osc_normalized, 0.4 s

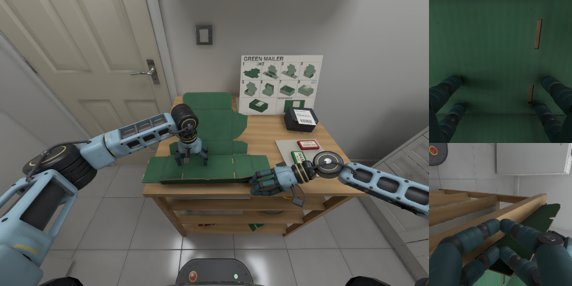R 360 -138 36, -1 82 -57, -1 57 82, 0, tips 19 -7 130, 19 6 131, -19 5 131, -19 -8 130. L 489 87 17, 5 0 -100, 0 100 0, 88, tips 19 53 131, 19 -51 131, -19 -50 132, -19 50 132. Base. Head 0 47. Camera 130 -2 504, 68 0 -73, 0 -100 0

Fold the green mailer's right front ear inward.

[0.211, 0.089, -0.003, 0.000, 0.000, 0.000, 1.00, 0.000, 0.000, 0.000, 0.000, 0.000, 0.000, 0.000, 0.000, 0.000, 0.000, 0.000, 0.000, 0.000, 0.000, 0.000, 0.000, 0.000, 0.000, -0.53, 0.000, 0.000, 0.000, 0.000, 0.000, 0.000, 0.000, 0.000, 0.000, 0.000, 0.000, 0.000, 0.000, 0.000, 0.000, 0.000, 0.000]
